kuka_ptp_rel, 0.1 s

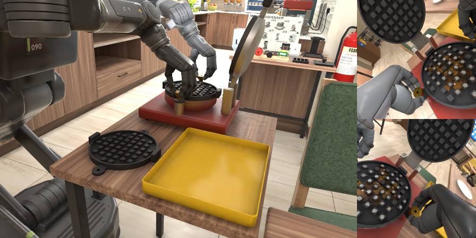R joints 105 10 -95 97 59 -79 84, 518 74 867, 0 1 -100, 99 15 0, 18, tips 16 30 124, 21 64 126, 4 63 125, -13 59 122, -28 60 110. L joints 116 67 -109 115 68 -57 48, 518 281 868, 0 0 -100, -99 15 1, 18, tips 15 -31 124, 21 -65 125, 4 -63 125, -12 -58 122, -27 -60 110. Torso joints 185. Base. Camera 785 -611 1116, -33 85 -42, 92 38 5

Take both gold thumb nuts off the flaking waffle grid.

R: PTP_REL {A1 -0.15, A2 2.08, A3 0.19, A4 -0.83, A5 4.18, A6 6.58, A7 -12.65}
R: GRIP(3.5)
R: SET_thumb({thumb_x -0.9, thumb_y -2.1, thumb_z 0.1})
R: SET_index({index_x 0.1, index_y 1.0, index_z 0.0})
L: PTP_REL {A1 0.88, A2 -2.88, A3 -1.12, A4 0.51, A5 -2.24, A6 -6.41, A7 12.12}
L: GRIP(2.8)
L: SET_thumb({thumb_x 0.0, thumb_y 1.0, thumb_z 0.0})
